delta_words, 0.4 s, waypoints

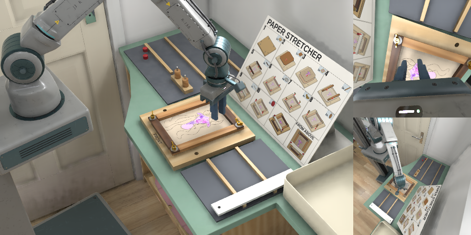R 64 986 1181, 0 100 0, -68 0 -73, 25. Base. Camera 1065, -4 64 76, 100 7 0

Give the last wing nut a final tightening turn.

R left 80 away 16 ccw 50 tipleft 1 B500500500
